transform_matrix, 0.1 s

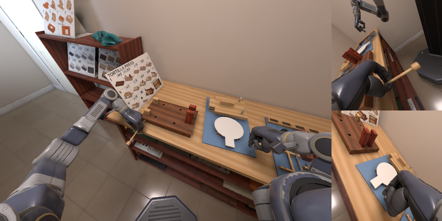R 303 -390 133, -1 0 -100, 100 1 -1, 0, tips 21 44 80, 17 48 124, 6 44 75, -10 40 66, -22 38 59. L 501 124 28, -8 -12 -99, 44 89 -14, 4, tips 15 -38 124, 24 -56 125, 6 -57 125, -10 -43 56, -22 -42 51. Base. Camera 113 -7 573, 70 -6 -72, -9 -100 0
right matrix: -0.005 1.000 -0.005 0.303 1.000 0.005 -0.002 -0.390 -0.002 -0.005 -1.000 0.133; gripper: 0.000; thumb: 0.021 0.044 0.080; index: 0.017 0.048 0.124; middle: 0.006 0.044 0.075; ring: -0.010 0.040 0.066; little: -0.022 0.038 0.059
left matrix: -0.893 0.443 -0.081 0.501 0.450 0.886 -0.117 0.124 0.020 -0.141 -0.990 0.028; gripper: 0.004; thumb: 0.015 -0.038 0.124; index: 0.024 -0.056 0.125; middle: 0.006 -0.057 0.125; ring: -0.010 -0.043 0.056; little: -0.022 -0.042 0.051
base: 0.000 0.000 0.000

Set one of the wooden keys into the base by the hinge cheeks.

right matrix: -0.005 1.000 -0.006 0.304 1.000 0.005 -0.002 -0.390 -0.002 -0.006 -1.000 0.132; index: 0.017 0.047 0.125; middle: 0.006 0.044 0.074; ring: -0.010 0.040 0.067
left matrix: -0.893 0.443 -0.081 0.522 0.450 0.885 -0.116 0.112 0.021 -0.140 -0.990 0.029; gripper: 0.000; thumb: 0.015 -0.047 0.121; index: 0.023 -0.051 0.123; middle: 0.006 -0.052 0.123; little: -0.021 -0.041 0.052
